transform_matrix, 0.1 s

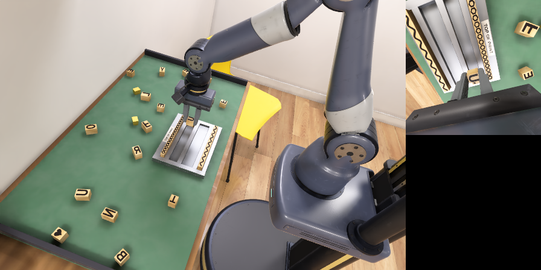R 476 -32 64, 0 0 -100, 100 -1 0, 23. Base. Camera 351 536 627, 9 -68 -73, -94 -29 15
matrix: 0.007 1.000 0.000 0.476 1.000 -0.007 0.004 -0.032 0.004 0.000 -1.000 0.064; gripper: 0.023
base: 0.000 0.000 0.000

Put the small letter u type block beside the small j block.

matrix: 0.008 1.000 0.000 0.476 1.000 -0.008 0.005 -0.032 0.005 0.000 -1.000 0.051; gripper: 0.014
